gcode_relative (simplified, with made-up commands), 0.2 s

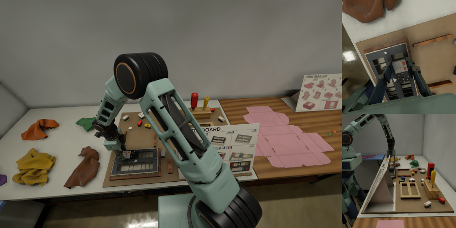R 365 379 88, 0 -1 -100, 100 0 0, 43. Base. Camera -1 128 780, 69 -5 -72, -8 -100 0

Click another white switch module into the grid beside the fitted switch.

G91 G1 X0.5 Y-0.1 Z-4.6 A0.0 B0.0 C0.0 S34.4
